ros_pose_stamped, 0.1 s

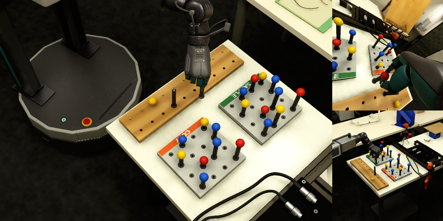R 730 -87 154, 0 0 -100, 57 -82 0, 5, tips 18 29 122, 15 64 123, 7 33 70, -8 29 64, -18 31 57. Base. Camera 1087 -784 1239, -31 43 -85, 82 57 -1
pose: {position: {x: 0.7300, y: -0.0871, z: 0.1537}, orientation: {x: -0.954, y: -0.301, z: 0.001, w: 0.002}}
gripper: {position: 0.0049}
thumb: {thumb_x: 0.0180, thumb_y: 0.0287, thumb_z: 0.1218}
index: {index_x: 0.0154, index_y: 0.0643, index_z: 0.1225}
middle: {middle_x: 0.0070, middle_y: 0.0329, middle_z: 0.0703}
ring: {ring_x: -0.0078, ring_y: 0.0289, ring_z: 0.0637}
little: {little_x: -0.0175, little_y: 0.0314, little_z: 0.0565}
base: {forward: 0.0000, left: 0.0000, turn_left: 0.000}

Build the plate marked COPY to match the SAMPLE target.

pose: {position: {x: 0.7502, y: -0.1359, z: 0.1598}, orientation: {x: -0.954, y: -0.301, z: -0.001, w: -0.001}}
gripper: {position: 0.0000}
thumb: {thumb_x: 0.0173, thumb_y: 0.0395, thumb_z: 0.1189}
index: {index_x: 0.0165, index_y: 0.0570, index_z: 0.1215}
middle: {middle_x: 0.0070, middle_y: 0.0329, middle_z: 0.0701}
ring: {ring_x: -0.0087, ring_y: 0.0291, ring_z: 0.0627}
little: {little_x: -0.0170, little_y: 0.0316, little_z: 0.0572}
base: {forward: -0.0001, left: -0.0001, turn_left: 0.000}
